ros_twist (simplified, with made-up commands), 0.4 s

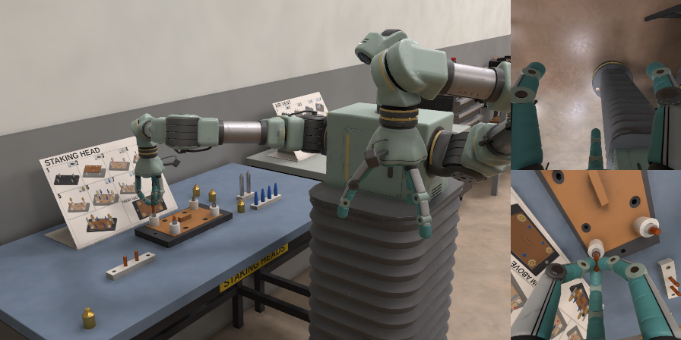R 255 -690 112, 0 1 -100, 84 55 0, 5, tips 0 -9 146, 10 6 146, -9 5 146. L 486 229 366, 0 0 -100, 51 -86 0, 142, tips 0 82 147, 71 -41 147, -71 -41 147. Base. Camera 1261 570 698, -74 -61 -30, -63 78 -2

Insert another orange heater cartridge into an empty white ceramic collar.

right_twist: {linear: {x: -0.001, y: 0.001, z: -0.009}, angular: {x: 0.00, y: 0.00, z: 0.00}}
right_gripper: {position: 0.000}
right_thumb: {thumb_x: 0.000, thumb_y: 0.000, thumb_z: 0.000}
right_index: {index_x: 0.000, index_y: 0.000, index_z: 0.000}
right_middle: {middle_x: 0.000, middle_y: 0.000, middle_z: 0.000}
left_twist: {linear: {x: 0.000, y: 0.000, z: 0.000}, angular: {x: 0.00, y: 0.00, z: 0.00}}
left_gripper: {position: 0.142}
left_thumb: {thumb_x: 0.000, thumb_y: 0.000, thumb_z: 0.000}
left_index: {index_x: 0.000, index_y: 0.000, index_z: 0.000}
left_middle: {middle_x: 0.000, middle_y: 0.000, middle_z: 0.000}
cmd_vel: {linear: {x: 0.000, y: 0.000}, angular: {z: 0.000}}
